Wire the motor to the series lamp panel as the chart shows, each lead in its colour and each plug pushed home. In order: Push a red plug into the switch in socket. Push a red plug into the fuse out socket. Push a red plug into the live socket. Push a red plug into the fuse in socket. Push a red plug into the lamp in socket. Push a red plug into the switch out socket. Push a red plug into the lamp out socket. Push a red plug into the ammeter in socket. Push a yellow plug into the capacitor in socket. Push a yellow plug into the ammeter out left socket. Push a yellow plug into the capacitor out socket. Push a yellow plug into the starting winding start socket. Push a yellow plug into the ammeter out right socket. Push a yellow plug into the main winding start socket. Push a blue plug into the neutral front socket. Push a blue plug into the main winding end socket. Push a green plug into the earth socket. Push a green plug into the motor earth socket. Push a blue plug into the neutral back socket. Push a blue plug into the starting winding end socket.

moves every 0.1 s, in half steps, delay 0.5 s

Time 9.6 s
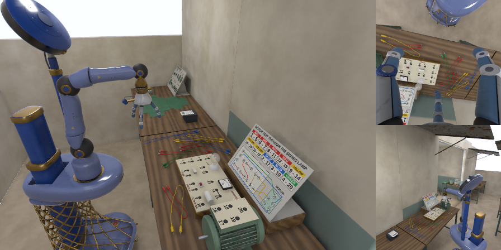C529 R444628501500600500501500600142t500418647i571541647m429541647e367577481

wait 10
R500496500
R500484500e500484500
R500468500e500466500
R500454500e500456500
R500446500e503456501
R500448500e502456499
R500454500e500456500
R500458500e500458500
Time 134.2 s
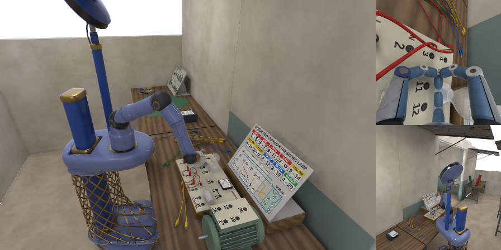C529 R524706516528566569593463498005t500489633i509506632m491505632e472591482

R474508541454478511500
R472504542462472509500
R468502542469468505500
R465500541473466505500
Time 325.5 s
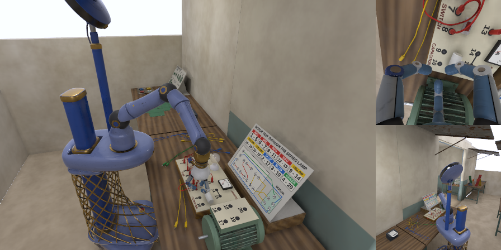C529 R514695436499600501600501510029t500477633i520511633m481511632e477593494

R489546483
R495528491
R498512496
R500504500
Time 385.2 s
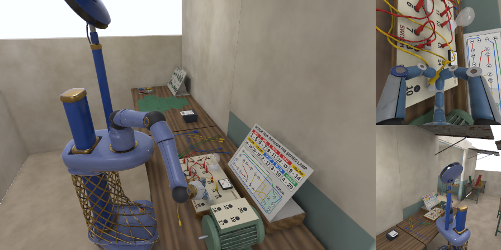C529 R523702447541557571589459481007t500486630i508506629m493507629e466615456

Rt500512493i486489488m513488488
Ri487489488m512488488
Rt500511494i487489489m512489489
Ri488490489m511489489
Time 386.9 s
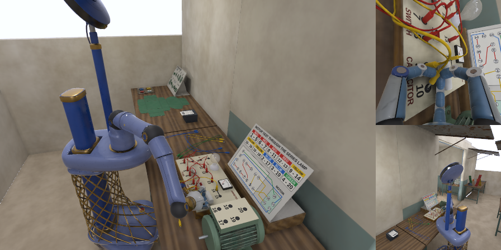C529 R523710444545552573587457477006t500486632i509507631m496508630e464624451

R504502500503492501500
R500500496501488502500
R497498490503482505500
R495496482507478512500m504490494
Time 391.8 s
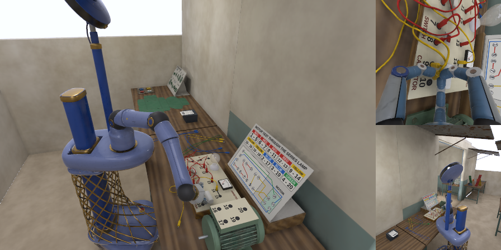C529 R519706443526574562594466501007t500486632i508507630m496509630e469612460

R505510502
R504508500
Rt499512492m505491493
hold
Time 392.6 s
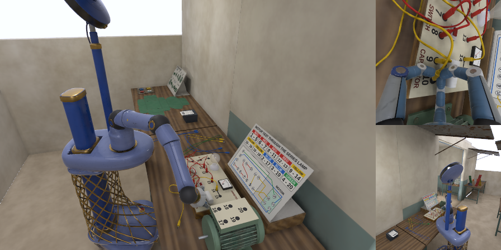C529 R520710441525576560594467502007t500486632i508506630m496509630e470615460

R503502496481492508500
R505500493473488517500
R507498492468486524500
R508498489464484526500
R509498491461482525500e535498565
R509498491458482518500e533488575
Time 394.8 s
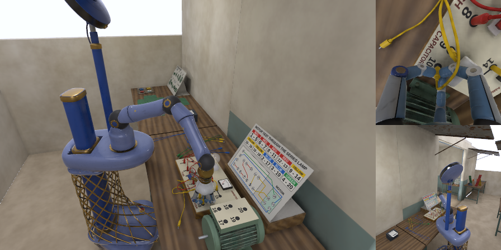C529 R523710436500600501592499538007t500486632i510504631m497509630e482604491

R499488503t500498500m498501500
R496484502t500496499i503501499m497502500
R496486502t500498500i503502500m493502501
R496490502i503502501m492500502
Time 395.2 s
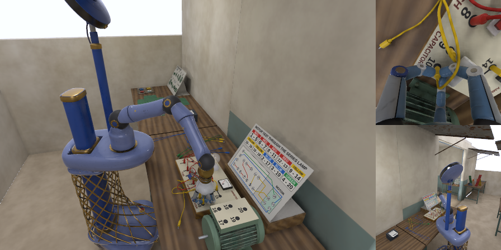C529 R523710437500600501592499538010t500484632i512505632m497510630e482604491

R499494503t500501501i502502501m493499502
Ri501502501m495498502
hold
hold
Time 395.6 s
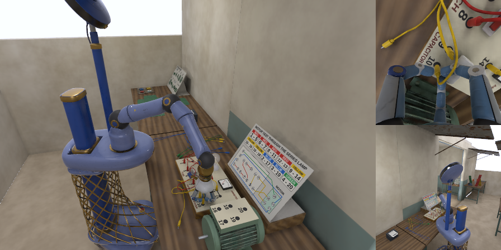C529 R523707437500600501592499538016t500481632i514506631m493511630e481601492

R499498498t500505500i496498500m504497500
R498496496m504497500
R498496496t500505500i496498500m504497500
Rt500504500i496498500m504497500
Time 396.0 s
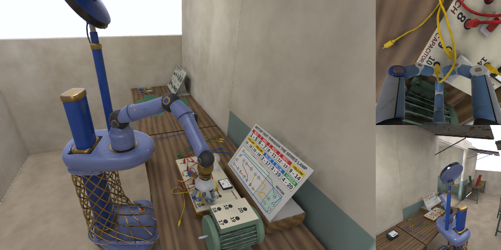C529 R523706437500600501592499538020t500482633i516509632m485509633e481601492

Rt500504500i496498500m504497500
Rt500505500i496498500m505497500
R499500498t500505500i496497500m505497500
R499502498t500501500i499500500m503499500
R499508498t500505496i493496495m508495494
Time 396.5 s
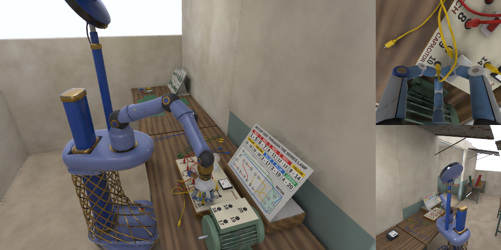C529 R523705437500600501592499538010t500487633i512507632m489507633e481601492

R500514500t500511492i486492489m514492488
R500518500t500515489i481489484m518489483
R500520500
R500522500
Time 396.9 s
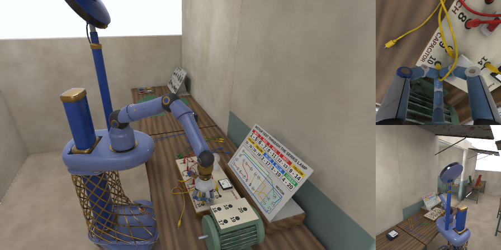C529 R523705437500600501592499538002t500492633i509505633m493504634e481601492

R501524502
R501524502
hold
hold
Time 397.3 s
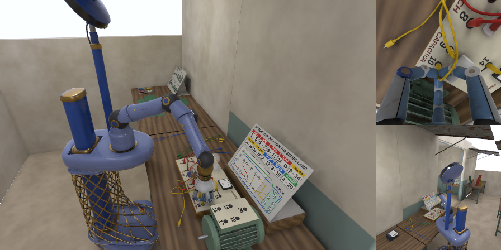C529 R522707437500600501592499538001t500492633i509505633m493504633e481602491

R501512502t500512491i484490486m516490485
R501500502t500502496i494496494m505497493
R501498502t500490500i506503498m492504498
R500496500t500487500i511506500m488507500
R500494500t500487502i512508502m486508502e502500508
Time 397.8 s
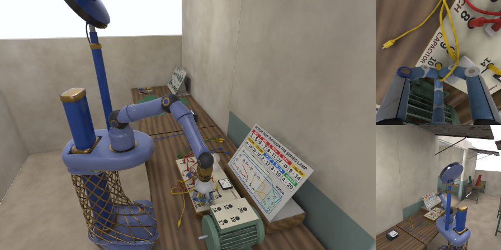C529 R522707436501600501592499538002t500492633i509505633m493504633e481602491

R500492500t500494501i507505502m492505502
R500484500t500498500m497502501
R499470498
R500456500m501500500
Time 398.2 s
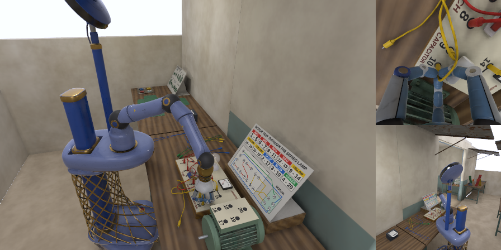C529 R523707437500600501592499538008t500487632i510505630m491505631e481602491

R501444502
R500436500t500501500i500499500
R500436500
R500438500
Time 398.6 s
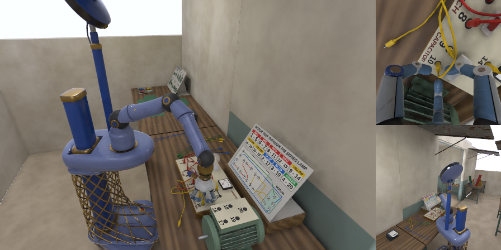C529 R523703437501600501592499538029t500477633i519512633m480511633e480600492

R500436500
R500438500e488480511
R500440500
R500450500
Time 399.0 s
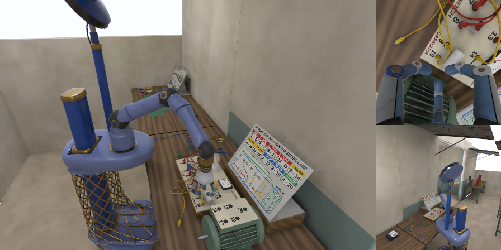C529 R523691437501600501592499538028t500478633i520511633m481511633e477593494

R499464498
R499482498
hold
R500500500
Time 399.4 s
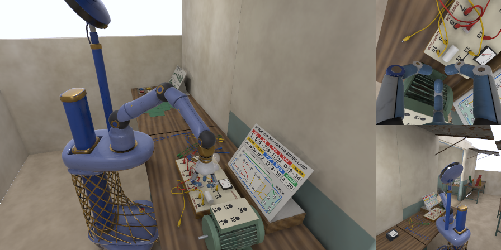C529 R523677437501600501592499538028t500478633i520511633m481511633e474588496

hold
B501499500
B503492500
B508478500
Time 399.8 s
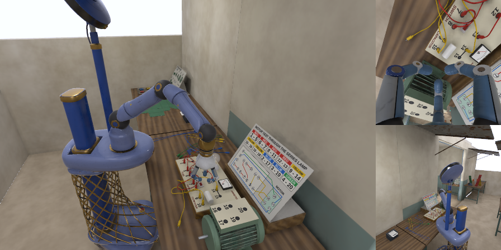C529 R522672437500600501592499538028t500478633i520511633m481511633e473586496

R500502496500500500500 B514464500
B518455500
B519451500
R501498502 B518451500
B516457499
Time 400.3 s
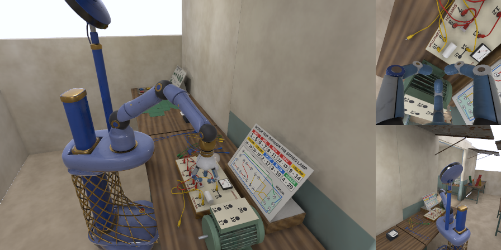C529 R524672433501600501592499538028t500478633i520511633m481511633e474586492

B512468499
B507484500
hold
hold
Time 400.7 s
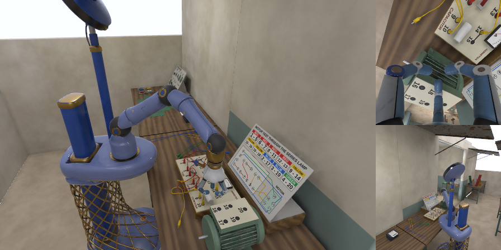C529 R531672412500600501592499538028t500478633i520511633m481511633e482586472

hold
hold
hold
R487498505500502500500
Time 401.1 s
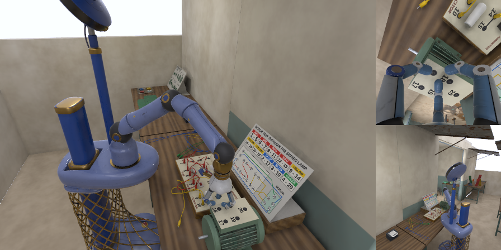C529 R535672404500600501592499538028t500478633i520511633m481511633e485586463

R469498510500506500500
R444504518500512500500
R424514527500518500500
R411532529498520501500
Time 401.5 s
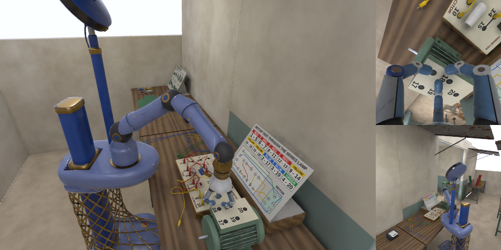C529 R535672404500600501593499538028t500478633i520511633m481511633e485586463

R408554531499520503500e479474525
R416578529501520502500e496494514
R425596524501518502500
R438604520499514503500
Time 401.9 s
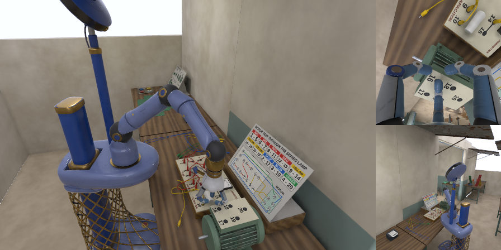C529 R524674407501600501595499530028t500478633i520511633m481511633e480579468

R446608518499512503500
R457600516500510500500
R465580512500506500500e519532467
R479552507500504500500e516524478
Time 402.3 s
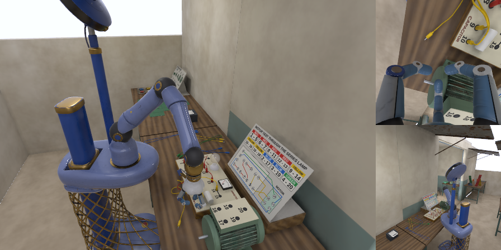C529 R505690413501600500599499516028t500478633i520511633m481511633e478576470

R491530505e509514486
R496514502e502506492
R498506501
hold
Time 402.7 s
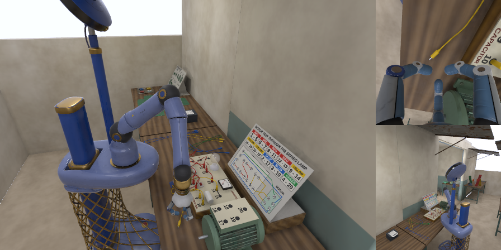C529 R496711416500600500600500509028t500478633i520511633m481511633e483583463

hold
hold
R501510502500502500500
R500522504
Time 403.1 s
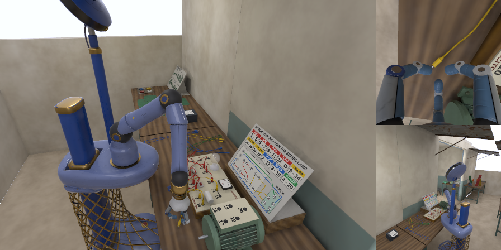C529 R494715417500600500600500508028t500478633i520511633m481511633e484585461

R501534506500504500500
R502542508499506498500
R504540507
R502534504500502500500
R501524502
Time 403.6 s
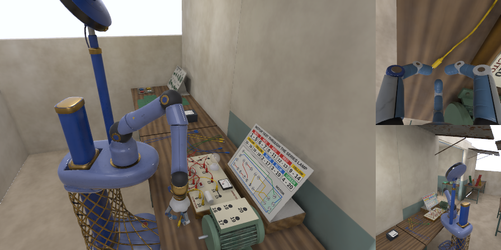C529 R495718417500600500600500507028t500478633i520511633m481511633e485587460

R498516501
hold
Ri500501501m499500501
Rt500499501
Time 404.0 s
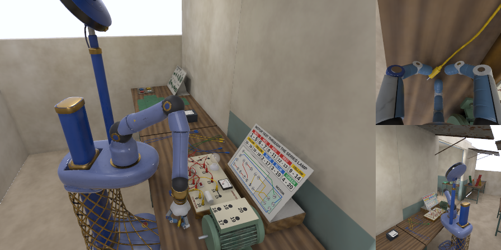C529 R495725418500600500600500504028t500478633i520511633m481511633e486591457

hold
Rt500501501i498499501m501498501
R500506500t500507501i493496501m506496501
R500504500t500505501i495497501m505497501
Rt500506497i491495495m509495495
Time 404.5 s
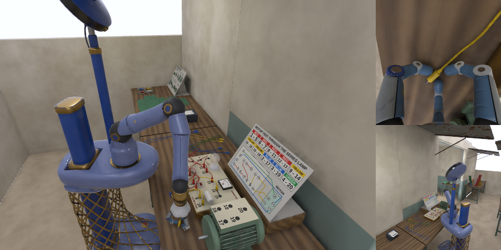C529 R495727419500600500600500504027t500479632i519511632m482511632e487593455

Rt500513491i483490486m517490486
Rt500517487i478488480m521487480
Rt500516489i483489485m517488484
Ri485489487m515488486
Rt500513494i489490491m511490490
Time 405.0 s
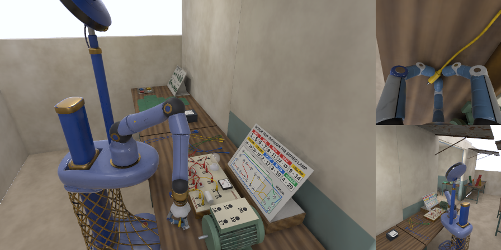C529 R495727419500600500600500504017t500484632i514508632m486508632e487593456

R500498500t500511495i491492493m509491492
R500496500t500510494i491492492
R500488500i492492492m508491491
R500478500t500510494i492492493m508491492
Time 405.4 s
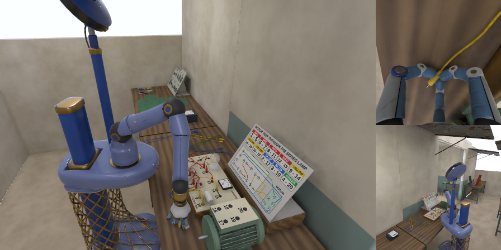C529 R495728419500600500600500504006t500487629i507507628m493508629e487593455

R500458500t500509494i493492493m507492492e492474527
R500440500m507492493e486462537
R500440500m508491492e484464534
R500456500t500511493i491491491m509490490
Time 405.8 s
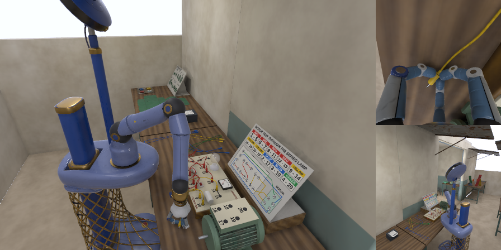C529 R495726419500600500600500504006t500487631i507507629m494508629e487592456

R500476500t500512492i489490490m511490489
Rt500513492i489490489m511489488
Rt500511493i490491491m510490490
Rt500508495i494493494m506492493
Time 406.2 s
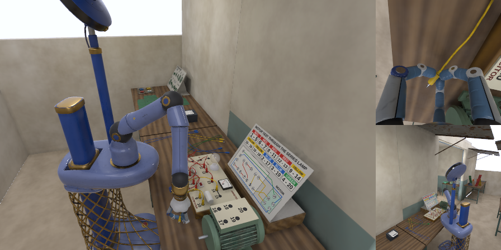C529 R495716419500600500600500504006t500486631i507507629m494508629e484585462

hold
hold
R506486499500502500500t500509495
R515470499500506500500
R528448501500510500500
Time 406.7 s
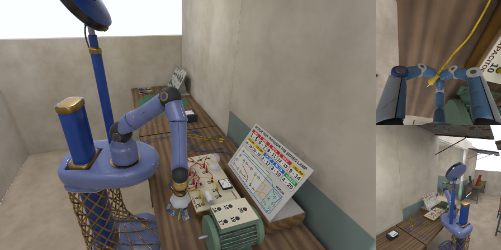C529 R495713419500600500600500504006t500486631i507507629m494508629e483583464

R541428501500516500500
R550408500500520500500
R557394501500522500500t500511493i492492492m509491491e484478551
R559388500500522500500t500512491i490491490m510490489e484482547
R562386501501522502500t500513491i489490489m511489488
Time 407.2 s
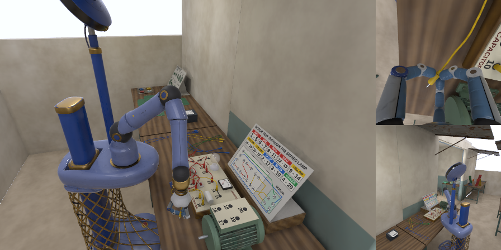C529 R497708419500600500600500501006t500486631i507507629m493508629e482581468

R561388499501522502500
R561390499500522500500
R563392498503522496500
R563402498506522490500e500500491
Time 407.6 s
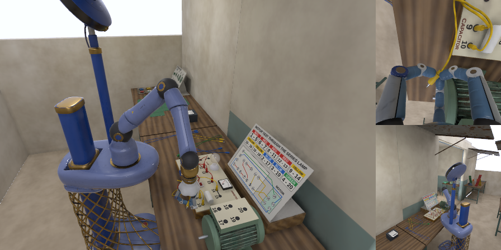C529 R508688419501600500599499487006t500486631i507507629m494508629e478576478

R563422491514520479500
R565444486521518464500
R565468477532516449500
R565486472539514436500
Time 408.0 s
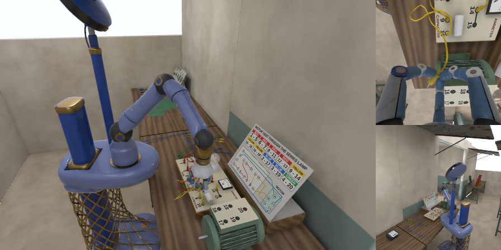C529 R521664419501600500596499471006t500487630i507507629m494508629e476574480

R564498471541512433500
R560506472540512435500e500518423
R550520475533510444500e510530434
R537534480527506456500
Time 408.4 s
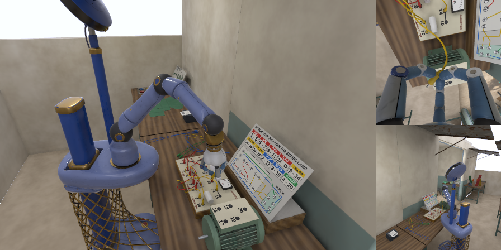C529 R535649418520597511589486456006t500487630i507507629m494508629e474573472

R522552486516504471500
R510566493508502485500
R504568498503502494500
R500560500t500511493i491491491m509490491
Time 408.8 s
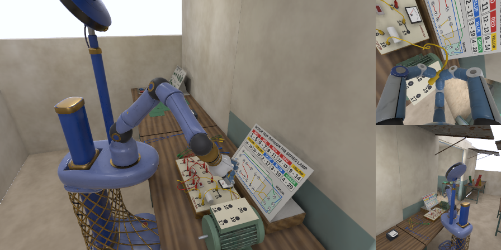C529 R548648413557577531576467444006t500487630i506507629m494508629e473574460

R498544501t500509495i494493494m506492494
R499526498
R500512500
R500504500
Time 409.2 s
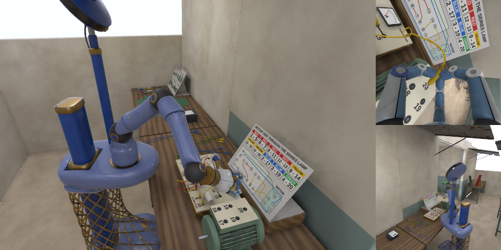C529 R554658411572558538566459437006t500487630i506507629m494508629e477582450

hold
R500500500
hold
hold
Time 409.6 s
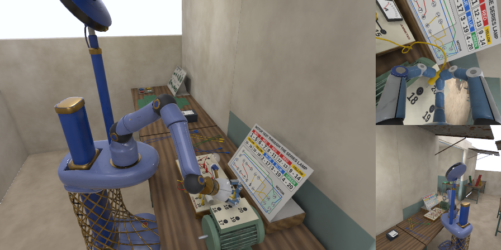C529 R554668411573557538565459436006t500486631i507507629m493508629e479586447

hold
R489510492
R482518487
R487516489
R499512494
R507510496
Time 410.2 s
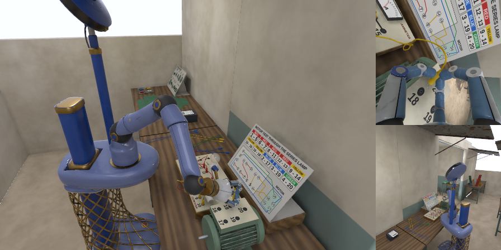C529 R554668411573558537565459436006t500486631i507507629m493508630e479586447

R508508498
R504506498
R501506497t500509494i494492494m506492493
Rt500511493i492491492m508491492
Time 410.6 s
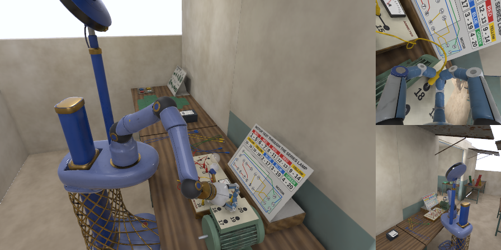C529 R552671409573558538565459436006t500486631i507507629m493508630e479588445

Rt500512492i491490490m509490490
Rt500513491i489489489m511489489
hold
hold
